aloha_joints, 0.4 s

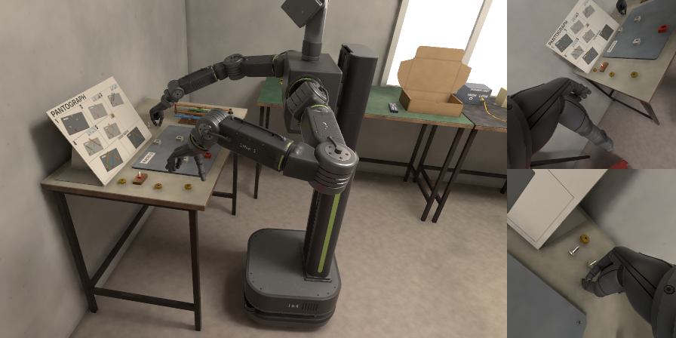R joints 79 35 -105 52 75 -34 33, 697 -306 20, 0 0 -100, 100 -4 0, 0, tips 13 32 104, 13 47 105, 5 37 59, -8 34 53, -18 33 48. L joints 128 104 -121 124 91 -63 -8, 398 372 193, 0 0 -100, -87 50 0, 81, tips 13 10 103, 18 -89 104, 3 -90 105, -11 -90 102, -24 -88 86. Torso joints 665. Base. Camera 216 1159 699, 0 -85 -52, -100 -4 6
[2.225, 1.808, -2.108, 2.169, 1.594, -1.094, -0.140, 1.00, 0.013, 0.010, 0.103, 0.018, -0.089, 0.104, 0.003, -0.090, 0.105, -0.011, -0.090, 0.102, -0.024, -0.088, 0.086, 1.373, 0.615, -1.826, 0.903, 1.317, -0.590, 0.568, 0.00, 0.013, 0.032, 0.104, 0.013, 0.047, 0.105, 0.005, 0.037, 0.059, -0.008, 0.034, 0.053, -0.018, 0.033, 0.048, 0.665, 0.000, 0.000, 0.000]

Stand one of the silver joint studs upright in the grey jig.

[2.225, 1.809, -2.107, 2.170, 1.594, -1.095, -0.140, 1.00, 0.013, 0.010, 0.103, 0.018, -0.089, 0.104, 0.003, -0.090, 0.105, -0.011, -0.090, 0.102, -0.024, -0.088, 0.086, 1.436, 0.710, -1.747, 1.033, 1.471, -0.656, 0.233, 0.00, 0.013, 0.035, 0.103, 0.013, 0.045, 0.104, 0.005, 0.037, 0.059, -0.008, 0.034, 0.053, -0.018, 0.033, 0.048, 0.665, 0.000, 0.000, 0.000]
